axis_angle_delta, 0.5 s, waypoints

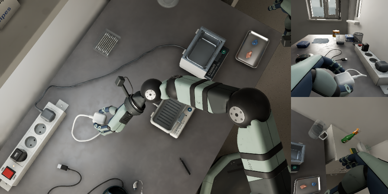R 559 60 292, 0 0 -100, 100 0 0, 81, tips 13 -10 103, 18 89 104, 3 90 105, -11 90 102. L 452 594 93, 33 68 -65, 89 -45 -1, 30, tips 13 -17 104, 19 -59 106, 5 -59 105, -8 -34 49. Camera 258 506 1037, 24 -7 -97, -23 -97 1

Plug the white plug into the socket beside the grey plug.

right position: 0.0 0.0 0.0
left position: -3.2 6.9 5.1; rotation: -0.03 -0.02 -1.00 8.7; gripper: 1.5; thumb: 0.3 -3.5 -1.3; index: -0.1 1.8 -0.5; middle: 0.0 1.8 -0.7; ring: 0.0 -0.2 -0.2
